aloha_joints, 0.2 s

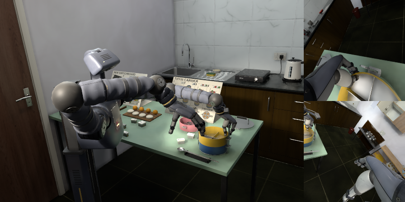R joints -6 130 26 121 105 -56 50, 463 -270 323, 0 0 -100, 100 0 0, 96, tips 15 -12 123, 21 106 124, 4 106 125, -13 107 122, -28 104 102. L joints 86 22 -88 60 65 -74 58, 705 155 85, -19 -6 -98, -94 -27 19, 0, tips 15 -39 124, 23 -51 125, 7 -52 124, -10 -43 56, -22 -42 51. Torso joints 629. Base. Camera 440 -1147 764, -11 94 -33, 99 9 -7
[1.494, 0.381, -1.532, 1.052, 1.127, -1.287, 1.008, 0.00, 0.015, -0.039, 0.124, 0.023, -0.051, 0.125, 0.007, -0.052, 0.124, -0.010, -0.043, 0.056, -0.022, -0.042, 0.051, -0.107, 2.268, 0.452, 2.114, 1.827, -0.977, 0.875, 1.00, 0.015, -0.012, 0.123, 0.021, 0.106, 0.124, 0.004, 0.106, 0.125, -0.013, 0.107, 0.122, -0.028, 0.104, 0.102, 0.629, 0.000, 0.000, 0.000]

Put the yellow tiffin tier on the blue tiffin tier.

[1.494, 0.382, -1.530, 1.050, 1.130, -1.290, 1.004, 0.00, 0.022, -0.082, 0.096, 0.017, -0.027, 0.111, 0.004, -0.033, 0.112, -0.010, -0.043, 0.056, -0.021, -0.041, 0.052, -0.106, 2.268, 0.452, 2.115, 1.826, -0.977, 0.876, 1.00, 0.015, -0.012, 0.123, 0.021, 0.106, 0.124, 0.004, 0.106, 0.125, -0.013, 0.107, 0.122, -0.028, 0.104, 0.102, 0.629, 0.000, 0.000, 0.000]
